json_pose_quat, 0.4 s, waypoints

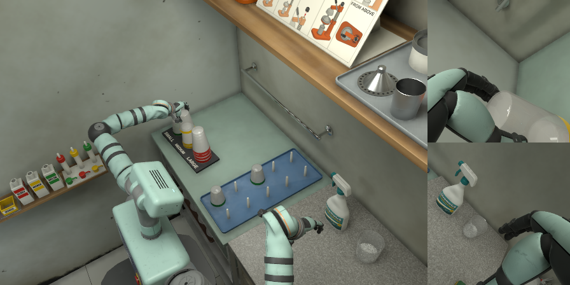R 410 -297 439, 0 0 -100, 100 0 0, 81, tips 13 -10 103, 18 89 104, 3 90 105. L 425 633 220, 20 14 -97, -83 -50 -25, 53, tips 14 -5 105, 17 -71 105, 3 -71 105. Base. Camera 5 -737 1478, 26 64 -72, 87 -48 -12
{"right": {"position": [0.410, -0.297, 0.439], "rotation": [0.002, -0.707, -0.708, 0.000], "gripper": 0.081, "thumb": [0.013, -0.010, 0.103], "index": [0.018, 0.089, 0.104], "middle": [0.003, 0.090, 0.105]}, "left": {"position": [0.425, 0.633, 0.220], "rotation": [0.113, -0.866, 0.485, -0.052], "gripper": 0.053, "thumb": [0.014, -0.005, 0.105], "index": [0.017, -0.071, 0.105], "middle": [0.003, -0.071, 0.105]}, "base": [0.000, 0.000, 0.000]}

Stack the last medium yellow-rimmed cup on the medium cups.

{"left": {"position": [0.424, 0.633, 0.155], "rotation": [0.112, -0.865, 0.486, -0.053], "gripper": 0.038, "thumb": [0.013, -0.014, 0.105], "index": [0.017, -0.066, 0.105], "middle": [0.004, -0.067, 0.105]}}
